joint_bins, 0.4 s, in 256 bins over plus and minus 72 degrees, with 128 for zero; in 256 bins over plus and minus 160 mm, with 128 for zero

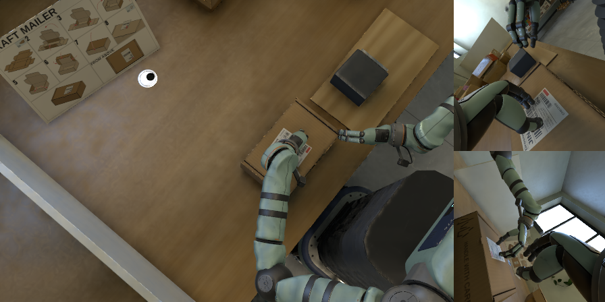R joints 25 56 -68 137 119 55 -124, 371 -79 150, 69 25 -68, 45 58 67, 21, tips 13 22 105, 18 56 105, 3 56 105. L joints 52 34 -51 94 93 -73 -11, 461 22 94, 4 0 -100, -7 100 0, 27, tips 12 -19 104, 17 -59 106, 4 -59 105. Torso joints 256. Base. Camera 417 379 1422, 13 -17 -98, -77 -64 0

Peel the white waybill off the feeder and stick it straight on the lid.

128 128 128 128 128 128 128 67 128 128 128 128 128 128 128 128 128 125 129 127 132 125 129 130 87 128 128 128 128 128 128 128 128 128 128 128 128 128
